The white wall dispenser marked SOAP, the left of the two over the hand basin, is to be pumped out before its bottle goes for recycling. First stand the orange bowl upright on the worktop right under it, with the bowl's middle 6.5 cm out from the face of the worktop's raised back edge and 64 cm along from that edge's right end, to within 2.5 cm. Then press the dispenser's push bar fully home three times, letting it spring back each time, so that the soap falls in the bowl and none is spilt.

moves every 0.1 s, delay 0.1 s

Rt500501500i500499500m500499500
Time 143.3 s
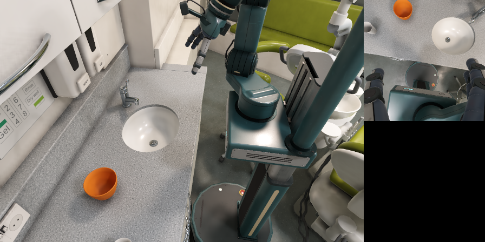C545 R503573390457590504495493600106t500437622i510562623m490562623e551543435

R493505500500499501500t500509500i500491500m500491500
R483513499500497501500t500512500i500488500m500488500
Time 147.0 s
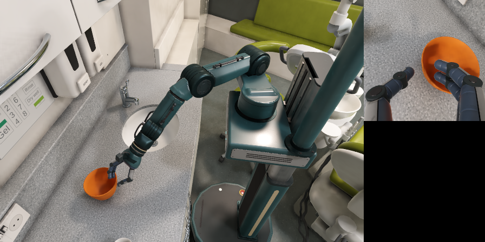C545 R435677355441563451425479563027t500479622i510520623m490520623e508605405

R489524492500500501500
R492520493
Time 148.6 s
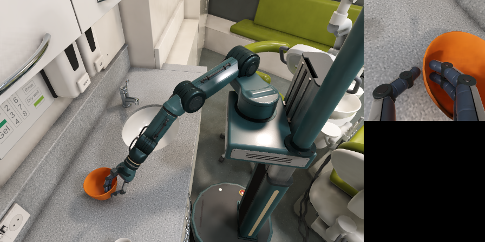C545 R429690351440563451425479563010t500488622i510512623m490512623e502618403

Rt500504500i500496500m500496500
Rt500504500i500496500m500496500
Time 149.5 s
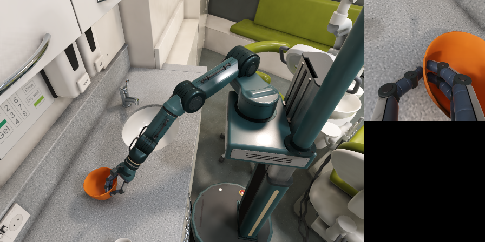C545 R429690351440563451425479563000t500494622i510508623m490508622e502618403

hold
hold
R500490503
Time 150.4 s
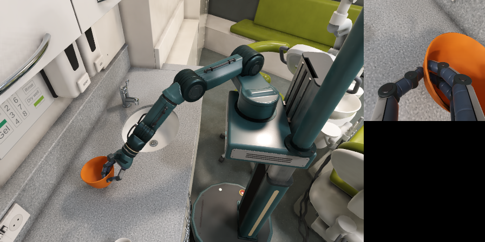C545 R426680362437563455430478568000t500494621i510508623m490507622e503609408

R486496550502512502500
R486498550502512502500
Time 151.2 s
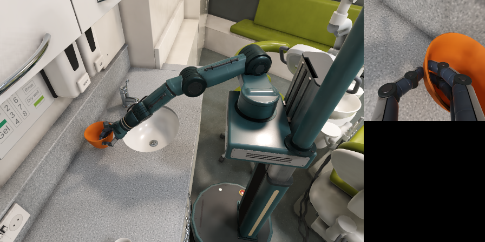C545 R411679406421560485460470587000t500494621i510508623m490507622e505618424

R490506536501508501500
R492505529501506501500
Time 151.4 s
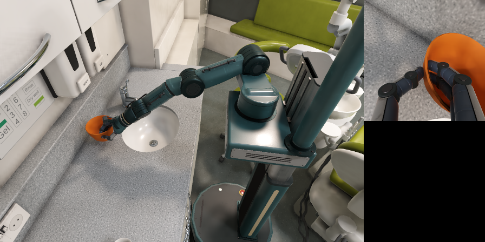C545 R408681415420559491467468589000t500494621i510508623m490507622e504622427

R494504522501504501500
R497501512
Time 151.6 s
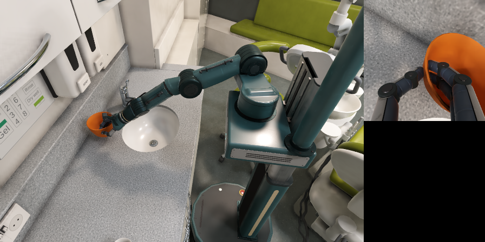C545 R406682421419559495471468590000t500494621i510508623m490507622e503624429

R500499504
hold
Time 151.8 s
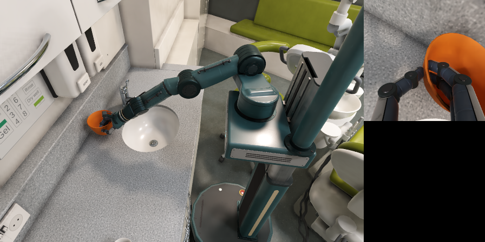C545 R404683425419559497473467591000t500494621i510508623m490507622e502625430

hold
R496503502
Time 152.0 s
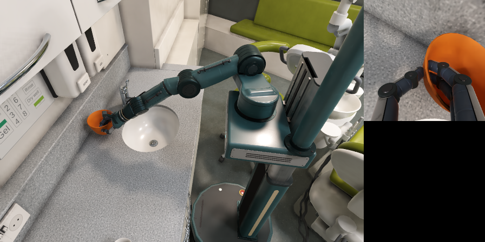C545 R404683425419558497473467591000t500494621i510508623m490507622e502624430

R490508505500501500500
R490511505
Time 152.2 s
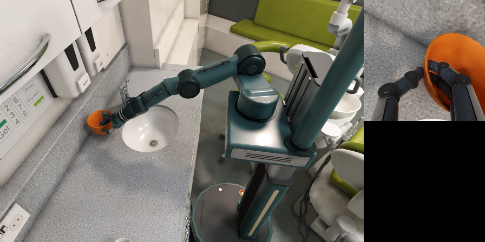C545 R404684426419558497473467591000t500494621i510508623m490507622e501625431

R493511504500501500500t500521487i500479488
R496509503
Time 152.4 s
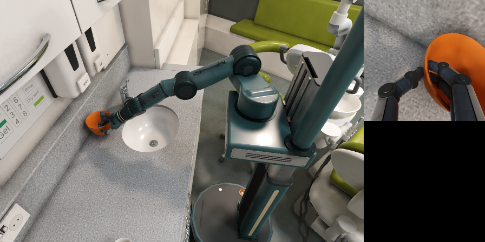C545 R401686427419559497474468591000t500494621i510508623m490507622e498627431

R499507501
R501503500
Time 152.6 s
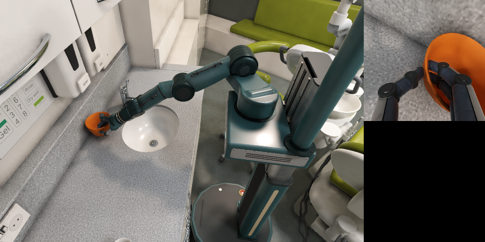C545 R400689428419559498474468591000t500494621i510508623m490507622e497629431

hold
hold
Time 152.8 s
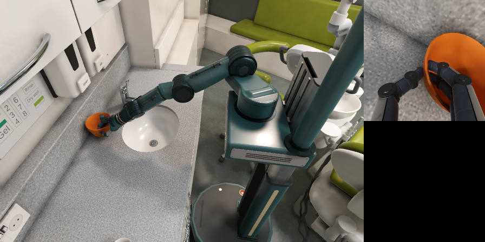C545 R399690428419559498474468591000t500494621i510508623m490507622e497630431

hold
Rt500516491i500484492m500485493
Rt500506498i500494498m500495498
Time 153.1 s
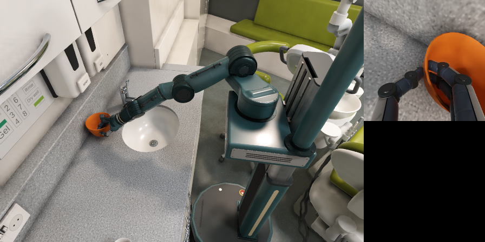C545 R400690428419559498474468591000t500494621i510508623m490507622e497630431

Rt500499500i500501500m500501500
Rt500498500i500502500m500502500
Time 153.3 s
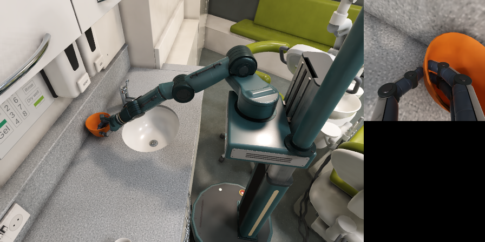C545 R400690428419559498474468591000t500494621i510509623m490508623e497630430

Rt500497500i500503500m500503500
Rt500496500i500504500m500504500
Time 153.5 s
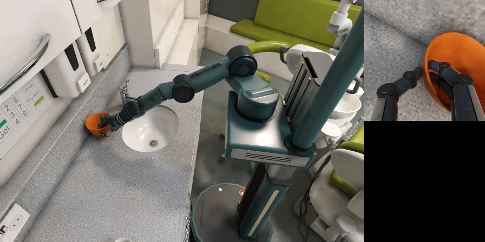C545 R400690428419559498474467591004t500492621i510511623m490510623e497630431

Rt500489500i500509500m500509500
Ri500507500
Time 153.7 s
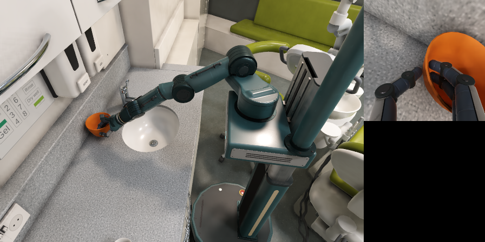C545 R400690428419559498474467591009t500489622i510513623m490512623e497630431

hold
Rt500497501
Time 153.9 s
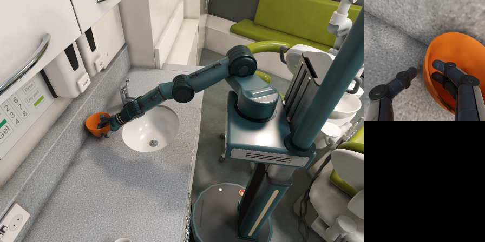C545 R400690428419559498474467591021t500482622i510518623m490517623e497630431

hold
hold
R506490500t500491500i500508500m500509500
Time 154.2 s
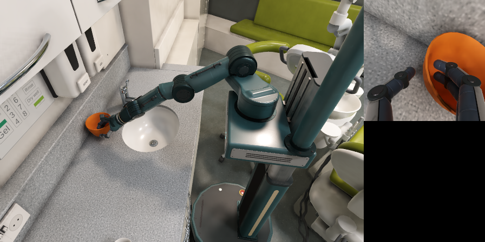C545 R400690428419559498474467591024t500480622i510519623m490519623e497630431

R511480500t500483500i500517500m500517500
R514472501498501501500t500480500i500520500m500520500
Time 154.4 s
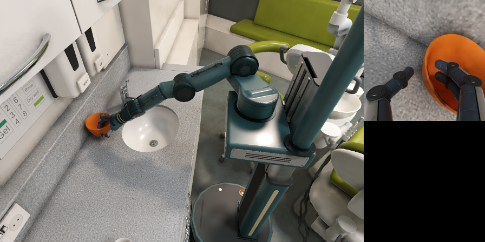C545 R401687428419559498474467591033t500476623i510523623m490523623e498629431

R514466501496503501500
R513459501494505501500
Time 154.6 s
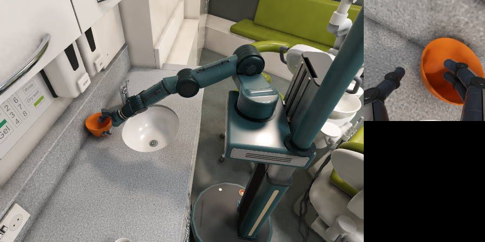C545 R404680428418558498476469592058t500463623i510535624m490535623e501624431

R512454500492507501500
R510452500490508502500
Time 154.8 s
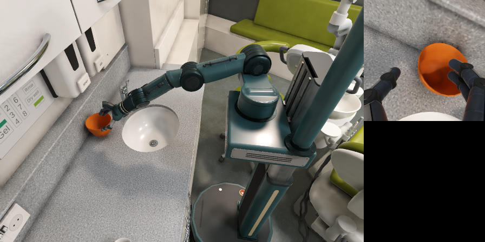C545 R406673428418557499479472594065t500460623i510539623m490539623e505617431

R507450501489509502500
R503450501490509502500
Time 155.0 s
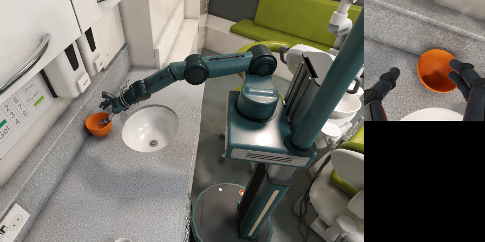C545 R408663428417556499485479597067t500459623i510540623m490540623e508609431

R501451500490508502500e504460500
R499456500491506501500
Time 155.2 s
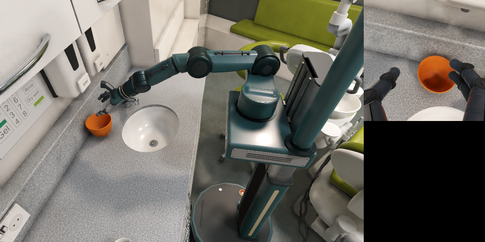C545 R409649429416554501494489599067t500459623i510540623m490540623e510601430

R498462501493505501500
R497469501495504501500
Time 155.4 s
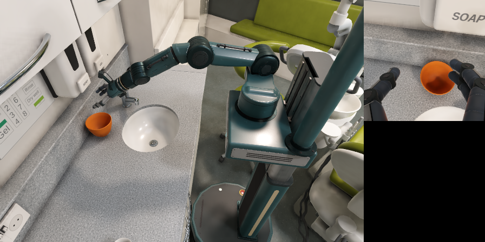C545 R408640429416554501498495600067t500459623i510540623m490540623e511592431

R498474501497503501500
R499485500
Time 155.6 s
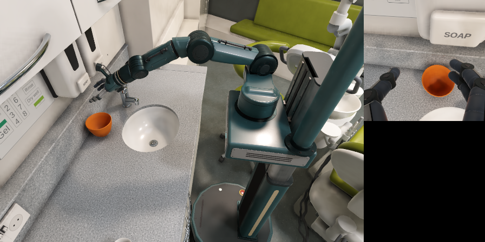C545 R408635429415553502501498600067t500459623i510540623m490540623e511587431

hold
hold
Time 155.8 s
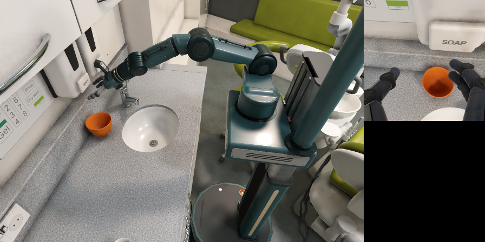C545 R407631429415553502502499600067t500459623i510540623m490540623e511584431

hold
hold
R492499502499500500500
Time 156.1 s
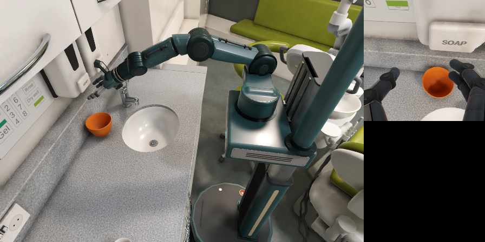C545 R407631429415553502502499600067t500459623i510540623m490540623e511584431

R484499504
R480499505499500500500
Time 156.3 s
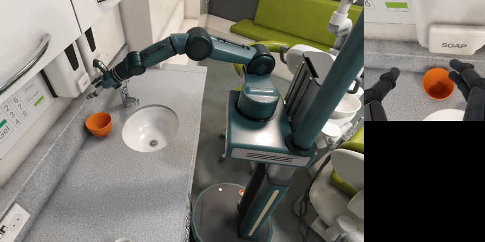C545 R406631430415553502502500600067t500459623i510540623m490540623e509584431

R480499504
R482499503
